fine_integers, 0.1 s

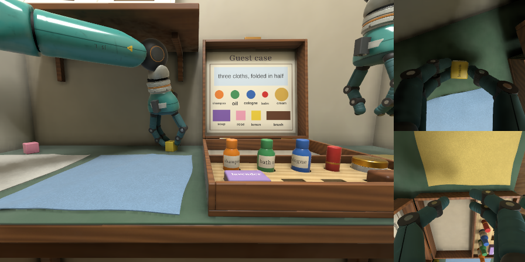R 512 -360 128, 1 -1 -100, -100 -1 -1, 32, tips 0 -25 146, 12 24 147, -12 24 147. L 659 77 33, 30 -12 -95, -37 -93 0, 23, tips 0 20 145, 12 -20 146, -12 -20 147. Base. Head 0 7. Camera 182 0 119, 99 0 -12, 0 -100 0
51248,-35951,12825,22266,-22154,136,3181,0,-2506,14559,1151,2381,14692,-1152,2389,14660,65883,7734,3311,29837,-5660,4913,2334,0,2047,14507,1152,-2009,14630,-1151,-1986,14654,0,0,0,-12,1194

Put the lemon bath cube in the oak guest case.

51244,-35938,12833,22259,-22167,167,3122,0,-2462,14551,1151,2314,14678,-1152,2369,14650,65834,7783,3316,29792,-5644,4985,872,0,1007,14143,1152,-1312,14424,-1152,-1179,14404,-1,-25,-1,-23,1204
